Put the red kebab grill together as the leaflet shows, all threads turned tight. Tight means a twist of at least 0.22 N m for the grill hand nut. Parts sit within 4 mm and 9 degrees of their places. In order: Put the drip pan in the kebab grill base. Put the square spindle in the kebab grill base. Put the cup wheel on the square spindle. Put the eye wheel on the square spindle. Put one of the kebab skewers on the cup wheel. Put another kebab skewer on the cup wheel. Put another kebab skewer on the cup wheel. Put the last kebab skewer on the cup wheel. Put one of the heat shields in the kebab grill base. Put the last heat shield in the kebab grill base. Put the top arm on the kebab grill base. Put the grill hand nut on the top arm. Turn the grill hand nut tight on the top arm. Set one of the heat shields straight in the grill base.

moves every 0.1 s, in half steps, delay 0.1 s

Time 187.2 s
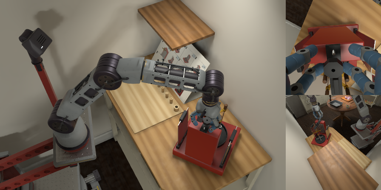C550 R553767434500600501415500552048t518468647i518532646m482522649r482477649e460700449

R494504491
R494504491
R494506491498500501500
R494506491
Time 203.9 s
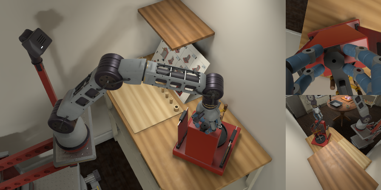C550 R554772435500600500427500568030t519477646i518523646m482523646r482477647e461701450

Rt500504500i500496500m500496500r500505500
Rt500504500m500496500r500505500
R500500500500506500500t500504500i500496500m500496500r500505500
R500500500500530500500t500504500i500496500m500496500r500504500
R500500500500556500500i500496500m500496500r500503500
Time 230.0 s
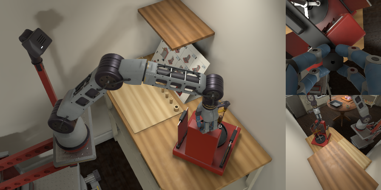C550 R554773435499600500531500405008t519488645i518511645m482512645r482487646e461701450

Rt500500499i500500499m500500499r500500499
Rt500499499i500501499m500501499r500500499
Rt499495500i500506500m500506500r500495500
Rt499488501i500512501m500512501r500489500
Rt499484502i500517501m500516501r500484501
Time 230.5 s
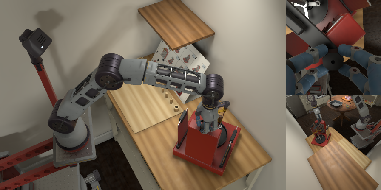C550 R554773435499600500530500405022t519481645i518519645m482519645r482480646e461701450

Rt500486501i500515501m500514501r500486501
Rt500489501i500512501m500512501r500488501
Rt500490500i500511500m500511500r500490500
Rt500490500i500511500m500511500r500490500
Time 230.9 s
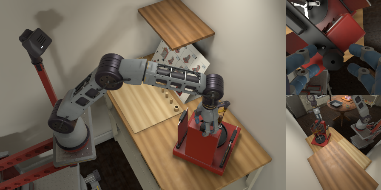C550 R554773435499600500530500405055t518464646i518535646m482535647r482465647e461701450

Rt500493500
hold
Rr500498500
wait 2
R500486500
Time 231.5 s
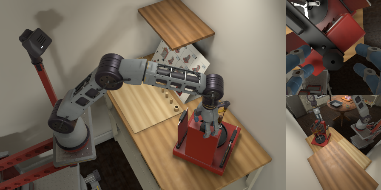C550 R554773435499600500530500405069t518457646i518543646m482543646r482458647e461701450

R500464500
R498438501500504496500
R495422504499508492500
R492430507498514484500
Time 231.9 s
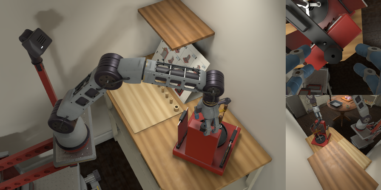C550 R554764435501600500529499404069t518457646i518543646m482543646r482457647e458699450

R490456513498520477500
R486476514498526473500
R486482514498526473500
R486482514497526471500
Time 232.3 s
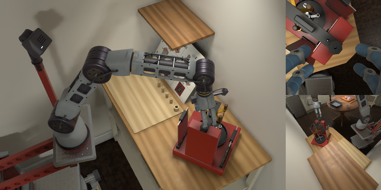C550 R553756437515599497516495401070t518457646i518543646m482543646r482457647e449693452

R489484515497526471500
R487484516497528471500
R489486515497528471500
R487484516495526472500
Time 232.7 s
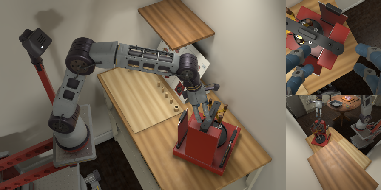C550 R550752440536593490492492401070t518457646i518543646m482543646r482457647e432684457

R489484515495526472500
R487484516497526471500
R489484515497526471500
R488486513498526473500
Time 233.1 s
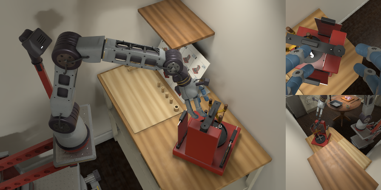C550 R548748443552583480472494404070t518457646i518543646m482543646r482457647e421681460

R488486513496526474500
R490488513498522477500
R493490509498516484500
R497494503498510490500
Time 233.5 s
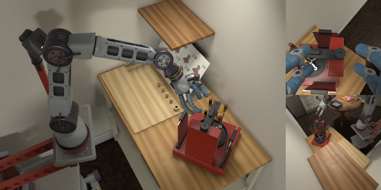C550 R547745446561574470458498409070t518457646i518543646m482543646r482457647e415679461

hold
hold
R500502500t500501500i500499500m500499500r500501500
R497506499497494499500t500504500i500496500m500496500r500504500
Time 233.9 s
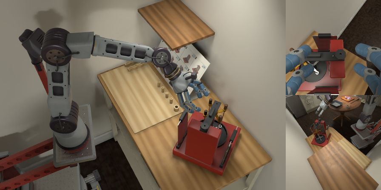C550 R546744446563571467454500411070t518457646i518543646m482543646r482457647e414679462

R490512497492486497500t500507500i500492500m500493500r500507500
R485520495489478494500t500510500i500490500m500490500r500510500
R481528495486470491500t500511500i500489500m500489500r500511500
R478532494484466491500t500511500i500488500m500488500r500512500
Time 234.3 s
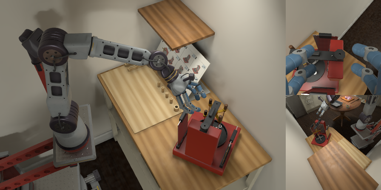C550 R544748446568567471464496407053t518466647i518535646m482535647r482465647e409678461

R476532494486466492500t500511500i500488500m500488500r500512500
R477536496486464492500t500511500i500489500m500488500r500512500
R476538494486464492500t500504500i500496500m500495500r500504500
R476542492488464492500t500509497i500487496m500487496r500513496
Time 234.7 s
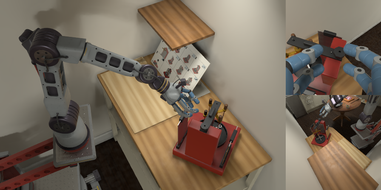C550 R540754445578560483488487402025t518480647i518521646m482521647r482479647e404678460

R476544492490464491500t500501500i500499500m500499500r500501500
R474548493489464489500t500503501i500498501m500497501r500503501
R474550493489464487500t500505499i500493498m500493498r500507498
R475554491491464488500t500517492i500475489m500475488r500525488
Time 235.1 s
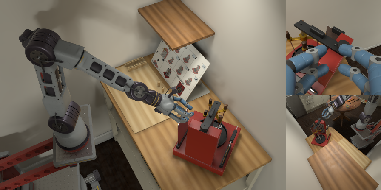C550 R535762444584554497510480403018t518483646i518517646m482517646r482483646e403678459

R474556493496464489500t500499501i500500501m500501501r500499501
R474558493500464489500t500494503
R474560493506464489500
R475562491511464489500
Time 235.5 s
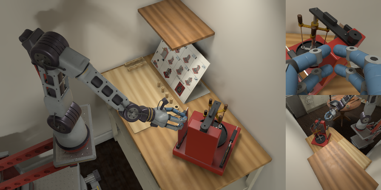C550 R529775443586546521535474410011t518486646i518513646m482513646r482487646e414679453

R475562491515464490500
R477560492520466490500
R478558494522468491500
R480556493524472491500
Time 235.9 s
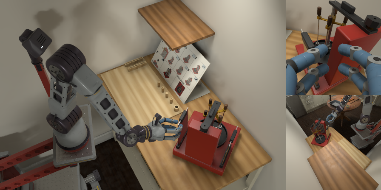C550 R524786442582537543553480417015t518484647i518516647m482516647r482484647e426684442

R482554492526474490500
R484550493526474490500
R488546496526476490500
R493538498520482490500
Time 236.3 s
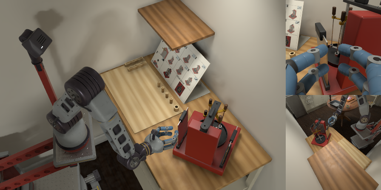C550 R520797441574522564567490426015t518484647i518516647m482516647r482484647e442696424

R503530501514488492500
R514524508509492496500
R523524510506496498500
R517514506
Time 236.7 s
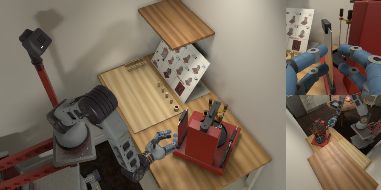C550 R520804442567510573574495433015t518484647i518516647m482516647r482484647e454708415

R507506502
R500500500500500500500
hold
R501500502
R508502514
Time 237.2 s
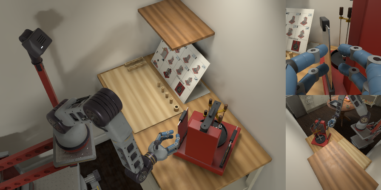C550 R522805442567509574574495433015t518484647i518516647m482516647r482484647e455709414

R517506526
R519508533502500499500
R521508532
R518508529502502499500
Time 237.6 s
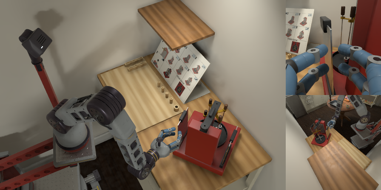C550 R526806449567509574574495433015t518484647i518516647m482516647r482484647e459710418

R516506524
R511502513503500501500
R510500503501500504500
R507500497502500506500
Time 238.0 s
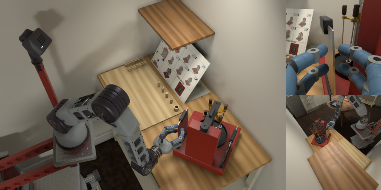C550 R528807452567508573574497433015t518484647i518516647m482516647r482484647e461711420

hold
R502500499503500501500
hold
hold
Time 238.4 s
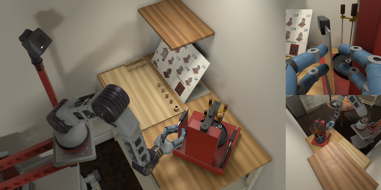C550 R529807452567509574574499433015t518484647i518516647m482516647r482484647e461711420

hold
Rt500504500i500497500m500496500r500504500
Rt500505500i500495500m500494500r500506500
Rt500505500i500495500
Rt500505500i500495500m500494500r500506500
Rt500505500i500495500m500494500r500506500
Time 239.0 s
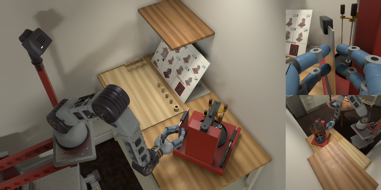C550 R529807452567508574574499433006t518489647i518511647m482511647r482489647e461711420

Rt500505500i500495500m500494500r500506500
Rt500500499i500495500m500499499r500501499
Rt500504498i500494497m500493496r500507497
Rt500507496i500490494m500488494r500512494
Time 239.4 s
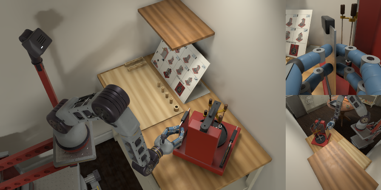C550 R529807452567508574574499433000t518492647i518508647m482508647r482492647e461711420

Rt500510495i500488493m500485493r500516492
Rr500515493
Rt500504498i500494497m500493497r500507497
Rt500499500i500500501m500501500r500499500
hold
R499500498t500499500i500501500m500501500r500499500
Rt500499500r500499500
Rt500498500i500501499m500501499r500498500
Rt500495501i500505500m500505500r500495500
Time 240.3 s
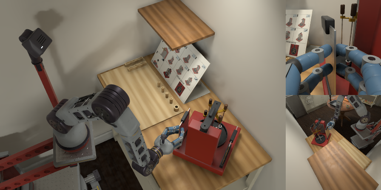C550 R529807451567508574574499433003t518491646i518510647m482510647r482491647e461711420

Rt500492501i500508500m500508500r500491500
Rt500490500i500510500m500510500r500489500
Rt500489500i500511500m500511500r500489500
Rt500489500i500512500m500511500r500489500
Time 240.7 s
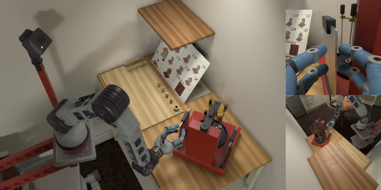C550 R529807451567508574574499433020t518481647i518518647m482518647r482482647e461711420

Rt500489500i500512500m500512500r500489500
Rt500489500i500512500m500512500r500488500
Rt500489500i500511500m500512500r500488500
Rt500493500i500512500m500511500
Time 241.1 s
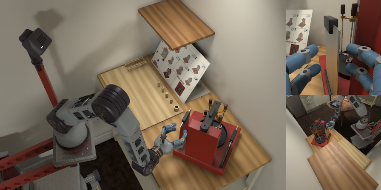C550 R529807452567508574574499433046t518467647i518529647m482530647r482468647e461711420

Ri500512500m500511500
Ri500512500m500511500
Ri500513500m500511500
Ri500513499m500512499
Ri500514499m500512499
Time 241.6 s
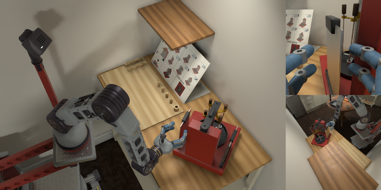C550 R528807452567509574574499433055t518462647i518534646m482534646r482462647e461711420

R502498484i500514499m500512499
R494496468i500515500m500513500
R483490451i500515500m500513500
R475486441499500503500i500514500m500508500
R467472442494500507500m500503500
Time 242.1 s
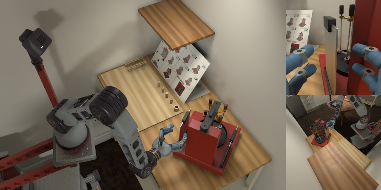C550 R526806447568508573574499432062t518462647i518540646m482542646r482462647e459711417

R460454447488500513500i500496500m500495500
R459436456481498518500i500490501m500493501
R459426462476500522500
R462422468475500525500i500494500m500496500
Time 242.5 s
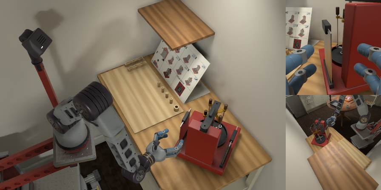C550 R518796435566523572574500433064t518462647i518542647m482541647r482462647e439696421

R463424472475500525500
R471438475480500521500
R478454483486500514500
R489474489490500508500
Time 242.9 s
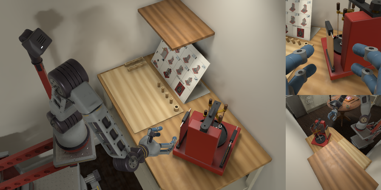C550 R511783429561542567574500432060t518462647i518538647m482538647r482462647e426686431

R494486496
hold
hold
hold
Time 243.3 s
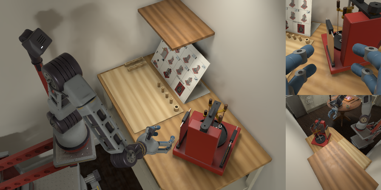C550 R509780428560547565574500432060t518462647i518538646m482538646r482462647e422684434

hold
hold
hold
hold
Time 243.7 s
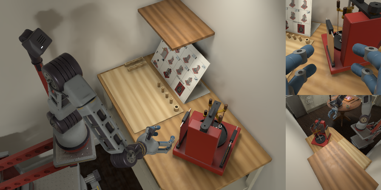C550 R509780428560547565574500432060t518462647i518538646m482538646r482462647e422684434

hold
hold
hold
hold
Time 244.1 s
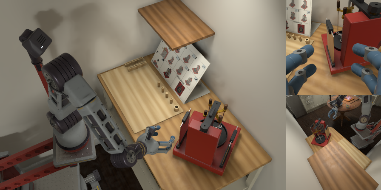C550 R509780428560547565574500432060t518462647i518538646m482538646r482462647e422684434

done
